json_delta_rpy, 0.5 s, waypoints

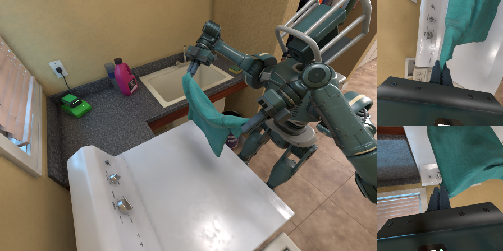R 464 -226 1302, 71 24 -67, -33 94 0, 3. L 465 129 1298, 72 -20 -66, -67 1 -74, 3. Base. Camera 761 367 1686, -29 -64 -71, -87 48 -8

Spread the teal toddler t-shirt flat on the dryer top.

{"right": {"position": {"x": -45.6, "y": 0.0, "z": -14.7}, "rotation": {"roll": 0.0, "pitch": -0.4, "yaw": 0.5}, "grip": 0.05}, "left": {"position": {"x": -46.7, "y": 0.1, "z": -15.2}, "rotation": {"roll": 0.1, "pitch": 0.5, "yaw": 0.0}, "grip": 0.05}, "base": {"forward": -0.3, "left": 0.2, "turn_left": 0.0}}
